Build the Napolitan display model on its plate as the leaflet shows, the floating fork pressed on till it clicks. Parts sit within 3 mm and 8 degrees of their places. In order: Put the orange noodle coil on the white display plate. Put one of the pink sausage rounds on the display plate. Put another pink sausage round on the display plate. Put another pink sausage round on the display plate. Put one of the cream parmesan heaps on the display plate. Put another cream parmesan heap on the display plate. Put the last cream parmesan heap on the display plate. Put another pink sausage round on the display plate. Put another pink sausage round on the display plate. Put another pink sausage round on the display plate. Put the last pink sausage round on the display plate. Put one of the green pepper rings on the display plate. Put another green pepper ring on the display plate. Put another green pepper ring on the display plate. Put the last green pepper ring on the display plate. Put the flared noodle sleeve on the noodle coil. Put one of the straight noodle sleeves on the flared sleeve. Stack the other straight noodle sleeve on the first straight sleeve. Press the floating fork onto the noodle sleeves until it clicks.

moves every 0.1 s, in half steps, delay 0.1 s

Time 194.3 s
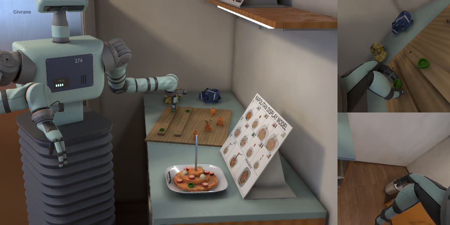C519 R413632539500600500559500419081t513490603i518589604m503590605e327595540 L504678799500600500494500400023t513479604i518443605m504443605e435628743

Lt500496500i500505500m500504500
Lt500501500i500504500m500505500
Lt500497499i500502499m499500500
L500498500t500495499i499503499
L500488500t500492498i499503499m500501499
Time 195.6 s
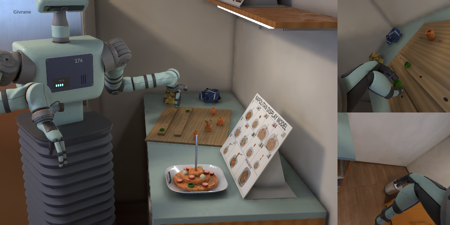C519 R413632539500600500559500419081t513490603i518589604m503590605e327595540 L509666778500600501473501404018t513477604i518446605m504445605e429630741

L530496397497530500500
L530496397499530501500
L528496395499530501500
L527496397497530500500e515516487
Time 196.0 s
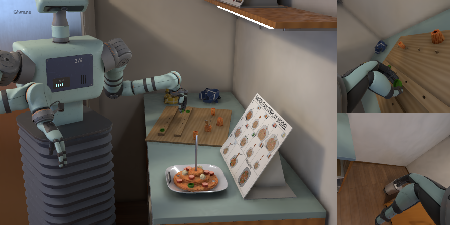C519 R413632539500600500559500419081t513490603i518589604m503590605e327595540 L516665755500600501451501413018t513477604i518446605m504445605e431634736

L528496395499530499500e519516488
L528496395499530499500e525518485
L525496396497530500500e529518480
L521496397499530501500e530518479
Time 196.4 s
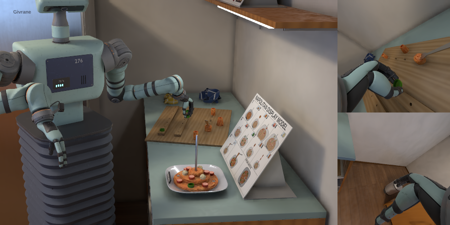C519 R413632539500600500559500419081t513490603i518589604m503590605e327595540 L522665732500600501433501426018t513477604i518446605m504445605e436638733

L520496396499530501500e533520479
L517496396497530500500
L515496395499530499500
L513494395500530500500
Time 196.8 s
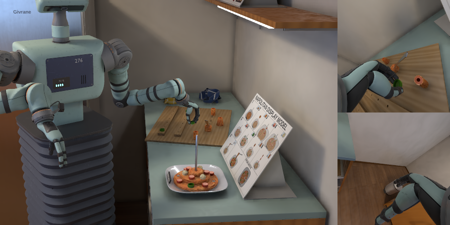C519 R413632539500600500559500419081t513490603i518589604m503590605e327595540 L526665708500600500418500443018t513477604i518446605m504445605e444643727

L511494396499530501500e541516473
L508496396497532500500
L506496396497532500500
L503494397499530501500
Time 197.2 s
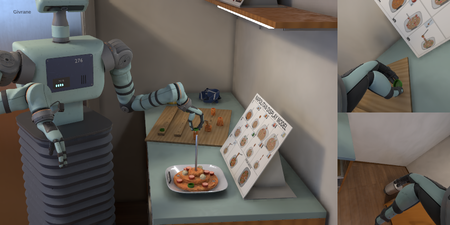C519 R413632539500600500559500419081t513490603i518589604m503590605e327595540 L528664684500600501407500464018t513477604i518446605m504445605e453647719

L501494395500530500500e544512459
L500494394499530499500e545508460
L498494395497530500500e543508456
L500494397497530500500e542506452
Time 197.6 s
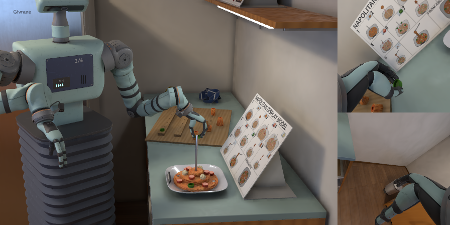C519 R413632539500600500559500419081t513490603i518589604m503590605e327595540 L528664663500600501401500484018t513477604i518446605m504445605e460649712

L500496397499530501500e545502449
L500496397499530501500
L500498397497530500500
L500502400497530500500
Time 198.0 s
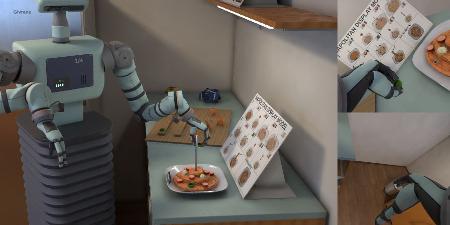C519 R413632539500600500559500419081t513490603i518589604m503590605e327595540 L528663640500600501400500507018t513477604i518446605m504445605e470650700

L499508407497528500500
L498516425497522500500
L499522445497516500500e526490481
L500522467497510500500e518492495
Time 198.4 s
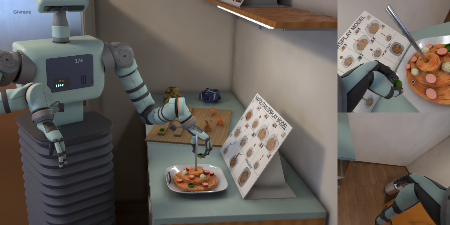C519 R413632539500600500559500419081t513490603i518589604m503590605e326595540 L528666619500600501404500527018t513477604i518446605m504445605e477648689

L500518489
L499510499
L499502501500500500500t499496499m500503499
hold
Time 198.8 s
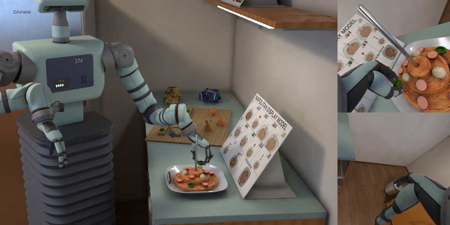C519 R413632539500600500559500419081t513490603i518589604m503590605e326595540 L528670614500600500405500531018t513477604i518446605m504445605e479647689

hold
hold
hold
hold
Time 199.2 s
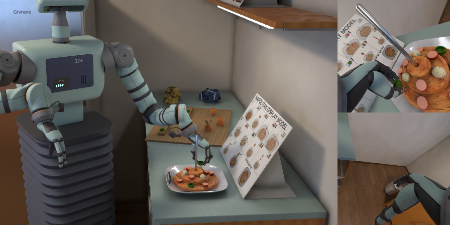C519 R413632539500600500559500419081t513490603i518589604m503590605e326595540 L528670614500600500405500531018t512477604i518446605m504446605e479647688

L499496504
hold
hold
L499498501
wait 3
Lt501495499i500503499
hold
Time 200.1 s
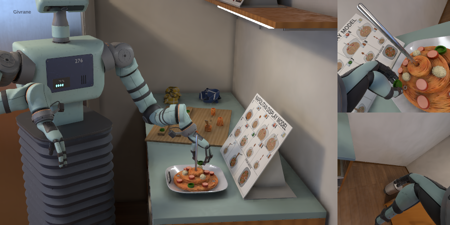C519 R413632539500600500559500419081t513490603i518589604m503590605e326595540 L528670615500600500405500531018t512477604i518446605m504446605e479647689

hold
L499506501500494500500
L497514500500490500500
L497514500500492500500
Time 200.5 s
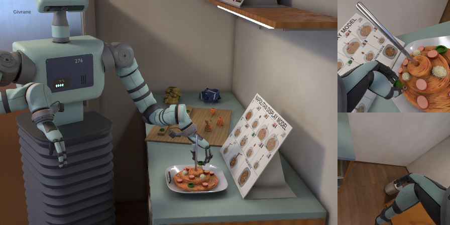C519 R413632539500600500559500419081t513490603i518589604m503590605e326595540 L528671615500600500404500530018t512477604i518446605m504446605e479648688

L499512501
L499510501
L500508503
L500504503
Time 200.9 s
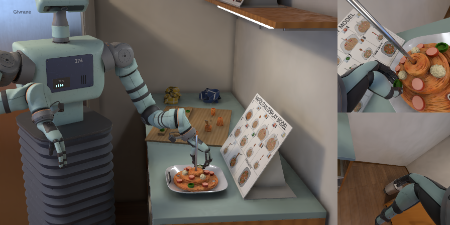C519 R413632539500600500559500419081t513490603i518589604m503590605e326595540 L528674614500600500403500526018t512477604i518446605m504446605e478648688

hold
hold
L499504501
L499508501t501496500i500502500m500502500
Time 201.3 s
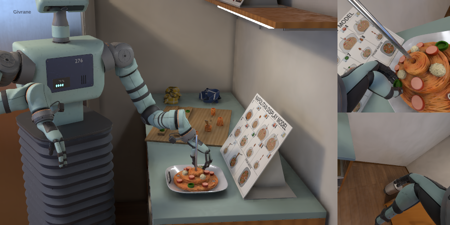C519 R413632539500600500559500419081t513490603i518589604m503590605e326595540 L528675615500600500403500526018t512477604i518446605m504446605e478648688

Lt500499500i500501500m500501500
Lt500501500i500499500m500499500
Li500499500m500498500
Lt500502500i500498500m500497500
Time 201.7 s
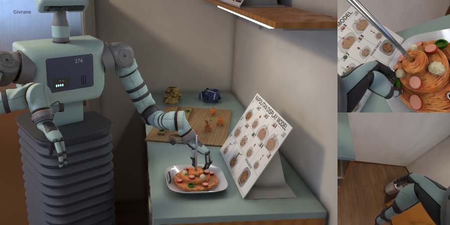C519 R413632539500600500559500419081t513490603i518589604m503590605e326595540 L528677615500600501403500526020t512478605i518446606m503446605e478648688

Lt500502500i500497500m500497500
Lt500504500i500496500m500496500
Lt500503500i500496500m500496500
Li500497500
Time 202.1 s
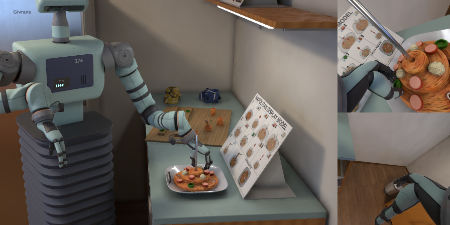C519 R413632539500600500559500419081t513490603i518589604m503590605e326595540 L528676615500600500403500526025t512480605i518443605m503442605e478648688

Li500498500
hold
hold
L499494501
L497480503
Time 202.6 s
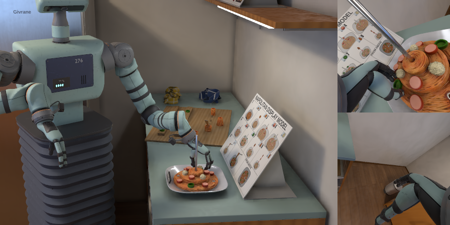C519 R413632539500600500559500419081t513490603i518589604m503590605e326595540 L528676615500600500403500526030t512482605i518440606m503439605e478648688

L495464509
L484448529e493502510
L472438551
L468440571
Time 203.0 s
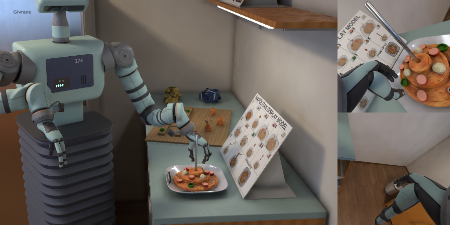C519 R413632539500600500559500419081t513490603i518589604m503590605e326595540 L526668619500600500403500526030t512482605i518440606m503439605e476649689

L468450588
L476466600503498500500e465498568
L483482607503496500500e465488585
L492492609501496501500e464480595
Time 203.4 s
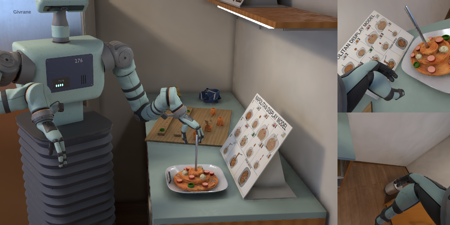C519 R413632539500600500559500419081t513490603i518589604m503590605e326595540 L519658642500600500403500525030t512482605i518440606m503439605e467649707

L496498611501496501500
L498502609500496500500
L499504610500496500500i500499500m500499500
L499504610500496500500
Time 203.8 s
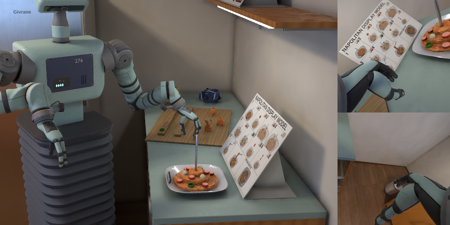C519 R413632539500600500559500419081t513490603i518589604m503590605e326595540 L519659663500600500403500523030t512482605i518440606m503439605e459643723

L500504609501496499500
L499504608501496499500
L499504608500496500500
L500504609500496500500
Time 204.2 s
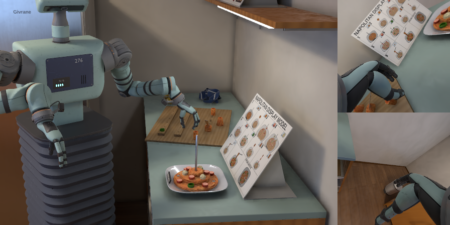C519 R413632539500600500559500419081t513490603i518589604m503590605e327595540 L519660687500600500402500520031t512482605i518439606m503438606e446631741

L500504609501496499500
L500506609501496499500
L500506609500496500500t501501500e455460519
L500504609500494500500e456488500
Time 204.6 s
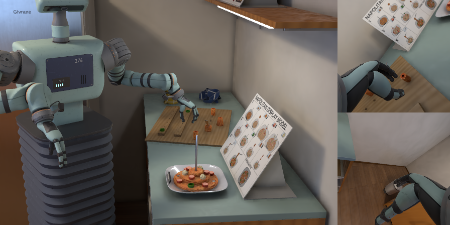C519 R413632539500600500559500419081t513490603i518589604m503590605e327595540 L520662711500600500402500518031t512482605i518439606m503438606e433619750

L499504608e463512485
L500504606503496500500e474520481
L500504606503496500500i500499500e485510489
L499506608500496500500e493494502
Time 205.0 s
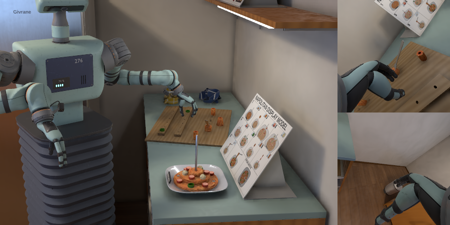C519 R413632539500600500559500419081t513490603i518589604m503590605e327595540 L520663738500600500401500514032t513483605i518439606m503438606e425619748

L500504609500496500500e506498503
L502504608503496500500e514508499
L500506606503496500500m500499500e519502503
L499504605501496501500e526492510
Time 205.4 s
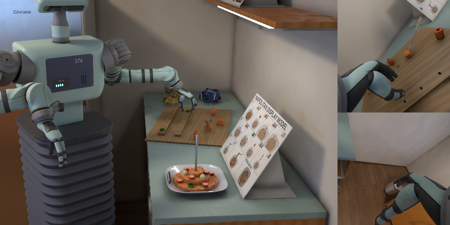C519 R413632539500600500559500419081t513490603i518589604m503590605e327595540 L520665760500600500401500512032t513483605i518438606m503438606e426619749

L502504605500496500500
L501508602501496499500
L501510596503496500500t500501500
L501512582
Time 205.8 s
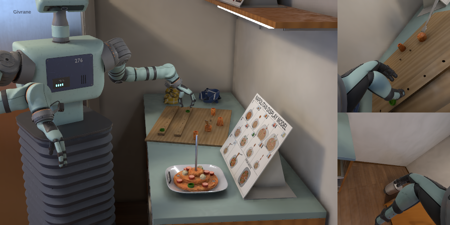C519 R413632539500600500559500419081t513490603i518589604m503590605e327595540 L521667783500600499400501509033t513483605i518438606m503438606e434617751

L501514561504498501500
L500514538
L501512520503498500500
L500506508
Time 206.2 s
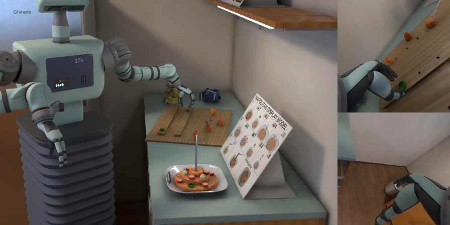C519 R413632540500600500559500419081t513490603i518589604m503590605e327595540 L521670795500600499400500507034t513484605i518438606m503437606e444616752

L500500500
hold
hold
hold
hold
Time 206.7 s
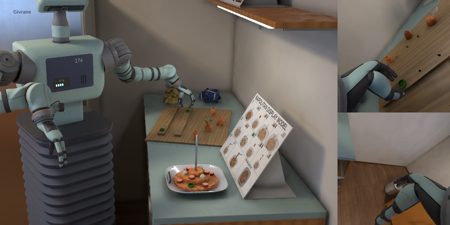C519 R413632539500600500559500419081t513490603i518589604m503590605e327595540 L521671796500600500400500507034t513484605i518438606m503437606e445616752

hold
L500496497
hold
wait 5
L507512498
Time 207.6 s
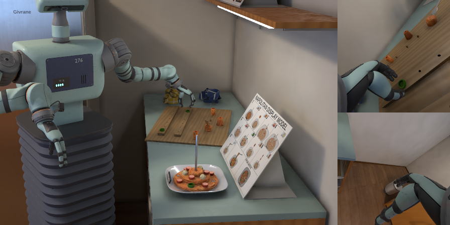C519 R413632539500600500559500419081t513490603i518589604m503590605e327595540 L521671796500600500400500507034t513484605i518438606m503437606e444616752

L514528497t500499500i500501500m500501500
L510528498t500494499i500504499m500502499
L504522498t500499500i500501500m500501500
L500510500t500499500i500501500m500501500
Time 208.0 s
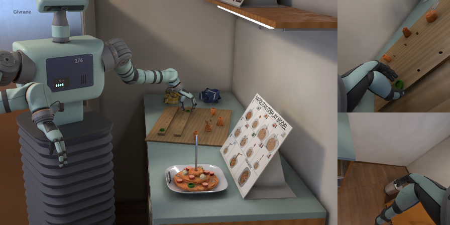C519 R413632539500600500559500419081t513490603i518589604m503590605e327595540 L523677795500600500400500507030t513481604i518440605m503439605e448618751

L499500499
hold
Lt500498500i500503500m500503500
Lt500495500i500505500m500505500
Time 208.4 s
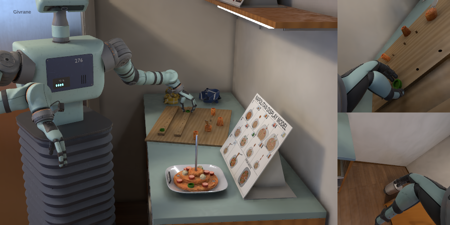C519 R413632539500600500559500419081t513490603i518589604m503590605e327595540 L523678795500600500400500507030t513482605i518440605m503439605e449619750

Li500505500m500505500
Lt500495500i500505500m500503500
Lt500496500i500505500m500500499
Lt500501500i500506500
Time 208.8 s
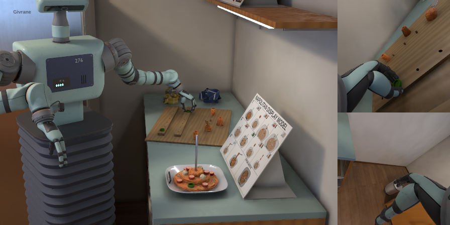C519 R413632539500600500559500419081t513490603i518589604m503590605e327595540 L523678795500600500400500507021t513477605i518445606m503442606e449619750

Lt500498499i500502499m500503499
Lt500495499i499503499
L499496499
L500486500m500502500
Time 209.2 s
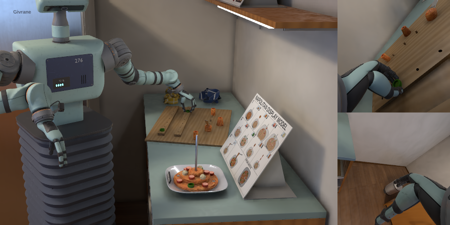C519 R413632539500600500559500419081t513490603i518589604m503590605e327595540 L523678795500600500400500507019t513477604i518446606m503444605e449619750

L499474499i500504499
L498462485500504500500i500505499
L494456465500510500500t501495499
L493460434500518500500
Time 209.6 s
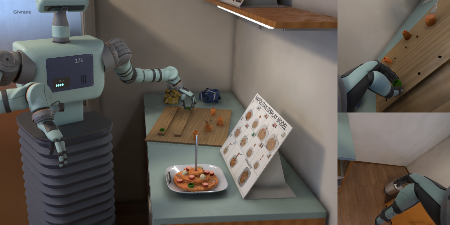C519 R413632540500600500559500419081t513490603i518589604m503590605e327595540 L523672793500600501400500509018t513476605i518446606m503445605e446617751

L492468406499526501500
L491478394497530500500
L491488391497530500500e463514487
L491494391497530500500
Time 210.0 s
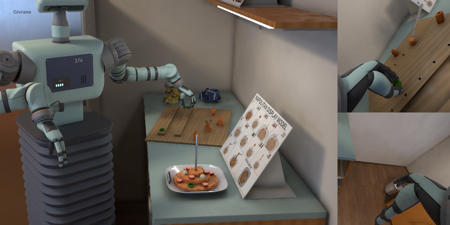C519 R413632539500600500559500419081t513490603i518589604m503590605e327595540 L521666773500600501404500528018t513476605i518446606m503445605e435617751

L490496390497530500500
L491494389497530500500
L491494389497532500500
L491496391497532500500
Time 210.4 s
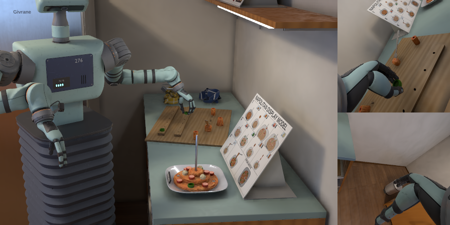C519 R413632539500600500559500419081t513490603i518589604m503590605e327595540 L519665745500600501414500551018t513476605i518446606m503445605e429620749

L491496391499530501500e502514491
L490496390499530501500
L490496390497530500500
L493494390497532500500
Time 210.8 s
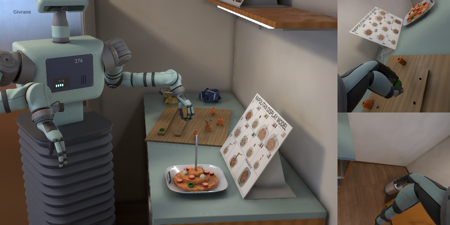C519 R413632539500600500559500419081t513490603i518589604m503590605e327595540 L517665724500600501426499567018t513476605i518447606m503445605e429622747

L493494390499532501500e531516493
L491496391499530501500
L491496391497530500500
L490496390497530500500
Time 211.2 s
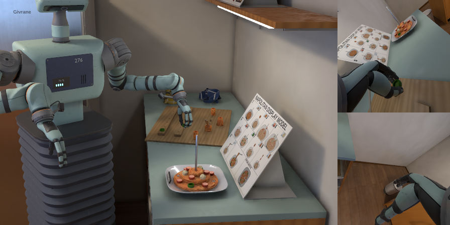C519 R413632539500600500559500419081t513490603i518589604m503590605e327595540 L515665700500600501443499582018t513476605i518447606m503445605e435625746

L491494391500530500500e559524483
L491494391500530500500e567526477
L493494390497530500500e572524471
L491494391497530500500e575522466
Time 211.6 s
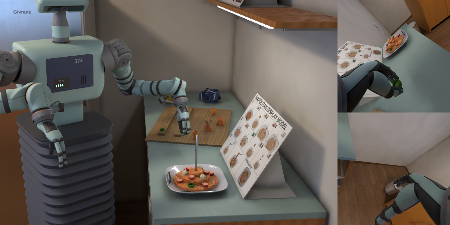C519 R413632539500600500559500419081t513490603i518589604m503590605e327595540 L513664676500600501464499593018t513476605i518447606m503445605e448630742

L491494391500530500500e579522458
L490494393500530500500e581522447
L490494393497530500500e580520440
L491494391497530500500e576518432
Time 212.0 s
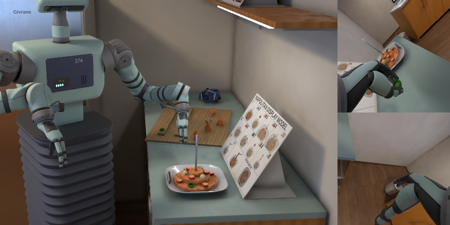C519 R413632539500600500559500419081t513490603i518589604m503590605e327595540 L511664651500600501486499599018t513476605i518447606m503445605e465635733

L491494391499530501500e575516422
L490494393499530501500e569514414
L491496394499530499500e560512408
L491500397499530499500e548510406
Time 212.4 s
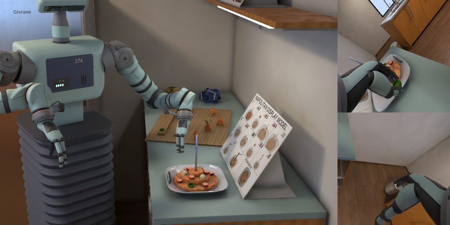C519 R413632539500600500559500419081t513490603i518589604m503590605e327595540 L509663627500600501509499600018t513476605i518447606m503445605e481638716

L490506401497528500500e536508405
L492514420497522500500e519508420
L493520439497516500500e507510439
L494522465499510499500e498510460
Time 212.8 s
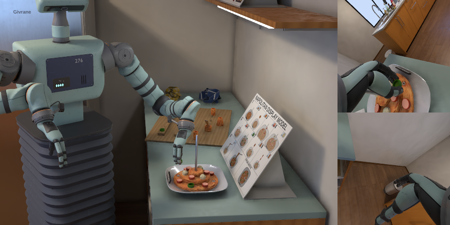C519 R413632539500600500559500419081t513490603i518589604m503590605e327595540 L507666608500600500528500596018t513476605i518447606m503445605e490640696

L497518486
L498508496
L499502501500500500500
L500498503
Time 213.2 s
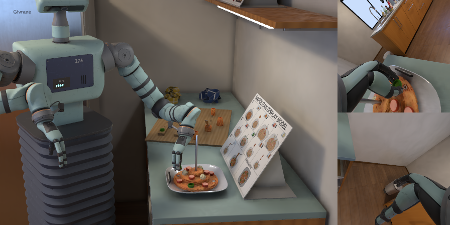C519 R413632539500600500559500419081t513490603i518589604m503590605e326595540 L506670604500600500531500595018t513476605i518447606m503445605e489641691

hold
hold
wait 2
L499498504
hold
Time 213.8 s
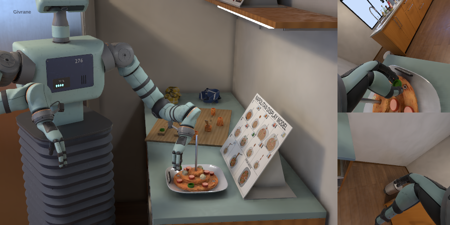C519 R413632539500600500559500419081t513490603i518589604m503590605e326595540 L507670604500600500531500595018t513476605i518447606m503445605e489641691

hold
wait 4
L496506502
L496514502497500500500
L496514502
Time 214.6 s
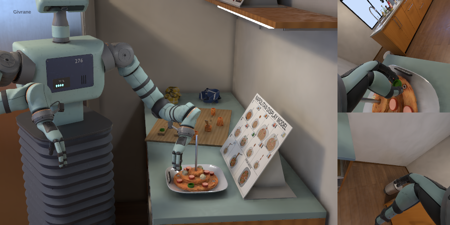C519 R413632539500600500559500419081t513490603i518589604m503590605e326595540 L506672604500600500531500595018t513476605i518447606m503445605e488642691

L497512500
L499510501
L499508501
hold
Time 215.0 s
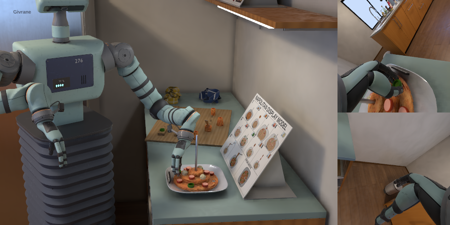C519 R413632539500600500559500419081t513490603i518589604m503590605e326595540 L506675604500600499531501595018t513476605i518447606m503445605e486643691

hold
hold
L499504501
L499508501t500496499i500503499
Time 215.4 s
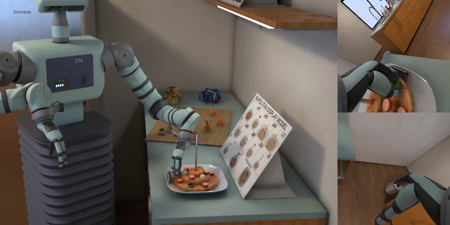C519 R413632539500600500559500419081t513490603i518589604m503590605e326595540 L506675604500600499531501595018t513476605i518447606m503445605e486643691

Lt500499500i500501500
Lt500501500i500499500m500499500
Lt500501500i500499500m500498500
Lt500502500i500498500m500497500
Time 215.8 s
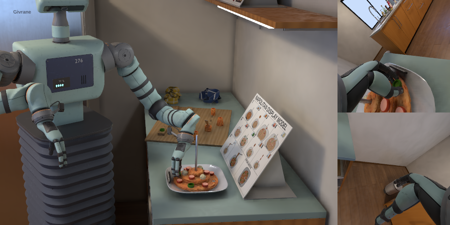C519 R413632539500600500559500419081t513490603i518589604m503590605e326595540 L506677604500600499531501595020t513477605i518446606m503444605e486643691

Lt500503500i500497500m500497500
Lt500505500i500494500m500495500
Lt500504500m500497500
Lt500502500
